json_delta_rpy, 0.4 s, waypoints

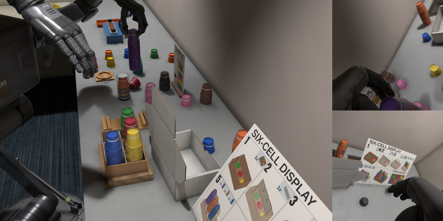R 462 -184 440, 0 0 -100, 100 0 0, 96, tips 15 -12 123, 21 106 124, 4 106 125, -13 107 122, -28 104 102. L 347 400 313, 1 1 -100, -100 0 -1, 33, tips 15 -19 124, 23 -67 125, 6 -67 126, -10 -43 57, -22 -41 52. Base. Camera 887 -739 745, -28 80 -54, 94 34 0

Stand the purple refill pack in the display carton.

{"right": {"position": {"x": 0.4, "y": 0.0, "z": -0.2}, "rotation": {"roll": 0.1, "pitch": 0.0, "yaw": 0.0}}, "left": {"position": {"x": 1.4, "y": -158.7, "z": -14.9}, "rotation": {"roll": -0.6, "pitch": 0.5, "yaw": -4.8}, "grip": 0.19, "thumb": {"thumb_x": 0.4, "thumb_y": -7.9, "thumb_z": -0.9}, "index": {"index_x": -0.5, "index_y": 3.7, "index_z": -0.9}, "middle": {"middle_x": -0.1, "middle_y": 4.5, "middle_z": -1.4}, "ring": {"ring_x": -0.1, "ring_y": -0.2, "ring_z": -0.3}, "little": {"little_x": 0.4, "little_y": 0.0, "little_z": 0.0}}, "base": {"forward": 0.0, "left": -0.1, "turn_left": 0.0}}
